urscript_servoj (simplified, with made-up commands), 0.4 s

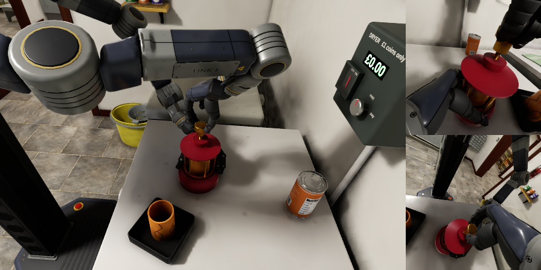R joints -4 81 -65 16 94 -109 -122, 556 -42 197, 0 0 -100, -82 57 0, 23, tips 16 29 124, 24 67 125, 6 67 124, -10 43 56, -22 41 51. L joints 30 55 -108 65 40 -3 86, 559 -37 38, -3 -77 -64, -100 4 0, 96, tips 16 12 123, 21 -102 125, 4 -108 125, -13 -105 121, -28 -97 106. Torso joints 694. Base. Camera 565 -485 556, -1 75 -66, 100 5 5
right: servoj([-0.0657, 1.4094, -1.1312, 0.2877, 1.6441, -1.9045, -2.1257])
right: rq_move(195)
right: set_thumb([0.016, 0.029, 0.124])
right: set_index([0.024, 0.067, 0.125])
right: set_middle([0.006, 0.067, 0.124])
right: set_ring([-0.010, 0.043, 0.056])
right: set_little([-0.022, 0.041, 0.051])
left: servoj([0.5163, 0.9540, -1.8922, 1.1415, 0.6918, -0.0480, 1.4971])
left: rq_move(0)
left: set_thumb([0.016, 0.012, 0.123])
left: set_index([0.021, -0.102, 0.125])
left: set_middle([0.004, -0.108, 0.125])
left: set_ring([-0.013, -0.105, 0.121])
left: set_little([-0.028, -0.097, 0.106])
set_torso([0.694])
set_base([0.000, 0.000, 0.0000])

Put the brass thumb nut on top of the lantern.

right: servoj([-0.0051, 1.3753, -1.1053, 0.3868, 1.6509, -1.8534, -1.9937])
right: rq_move(234)
right: set_thumb([0.017, 0.045, 0.119])
right: set_index([0.023, 0.058, 0.123])
right: set_middle([0.005, 0.061, 0.122])
right: set_little([-0.021, 0.041, 0.052])
left: servoj([0.5181, 0.9456, -1.8889, 1.1392, 0.6846, -0.0468, 1.4908])
left: rq_move(23)
left: set_thumb([0.011, -0.011, 0.127])
left: set_index([0.021, -0.090, 0.128])
left: set_middle([0.004, -0.095, 0.125])
left: set_ring([-0.012, -0.101, 0.122])
set_base([0.000, 0.000, 0.0001])
